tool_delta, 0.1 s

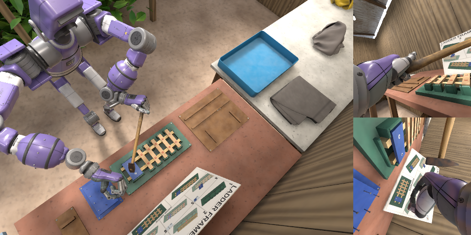R -162 858 45, 28 41 -87, 95 0 30, 0, tips 17 39 106, 19 51 108, 7 44 68, -10 41 61. L -59 885 425, 67 62 -42, -69 72 -4, 0, tips 63 -97 79, 22 -37 62, 5 -41 52, -12 -41 47. Base. Camera 1770, 7 90 42, 100 -8 0

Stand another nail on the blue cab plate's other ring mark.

R505491494502500501500t500500499i500501499m500500502r500500501 L500499498500501499500t502501501i500498497m500496500r500499499 B500500500
